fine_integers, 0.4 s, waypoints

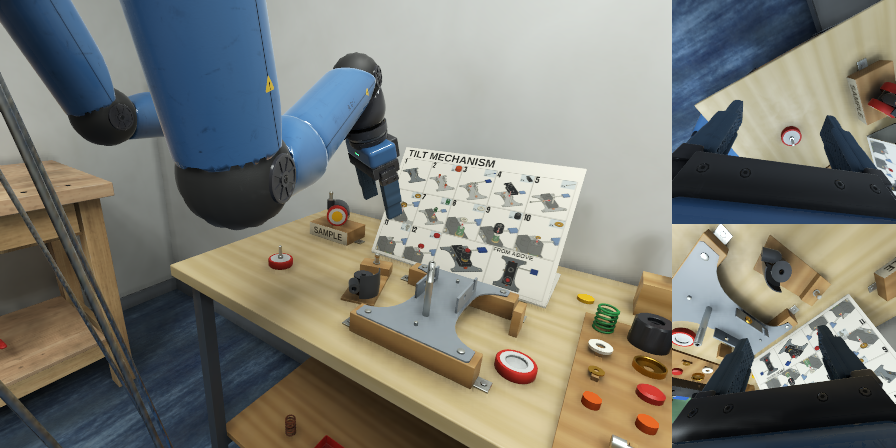R 529 -116 216, 37 -4 -93, 46 88 14, 78. L 551 301 201, 12 2 -99, 79 -60 8, 94. Base. Camera -44 -455 407, 74 58 -34, 62 -78 2
52859,-11624,21597,6941,26717,721,7800,55136,30122,20146,27757,13819,1742,9400,0,0,0

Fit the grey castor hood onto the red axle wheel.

52116,-8584,20804,1588,27007,-342,7800,55122,30116,20155,27754,13818,1748,9400,-17,-20,0
